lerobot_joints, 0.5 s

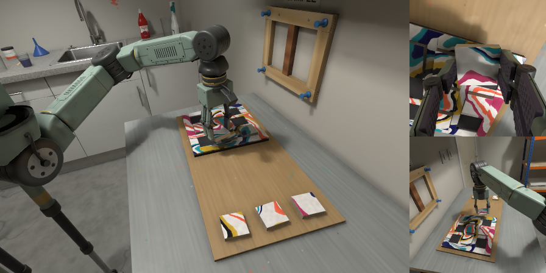R joints -56 105 76 102 73 100 29, 705 18 89, 1 0 -100, -98 -20 -1, 53. Torso joints 579. Base. Camera 525 -485 459, 21 78 -60, 94 -32 -8
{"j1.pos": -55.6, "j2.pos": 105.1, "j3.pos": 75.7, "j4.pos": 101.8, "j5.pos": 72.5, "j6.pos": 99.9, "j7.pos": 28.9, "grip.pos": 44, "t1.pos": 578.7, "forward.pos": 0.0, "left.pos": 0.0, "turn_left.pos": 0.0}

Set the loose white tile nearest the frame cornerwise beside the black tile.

{"j1.pos": -63.6, "j2.pos": 105.2, "j3.pos": 76.0, "j4.pos": 107.1, "j5.pos": 71.3, "j6.pos": 98.4, "j7.pos": 47.7, "grip.pos": 36, "t1.pos": 580.1, "forward.pos": -0.2, "left.pos": 0.0, "turn_left.pos": 0.0}
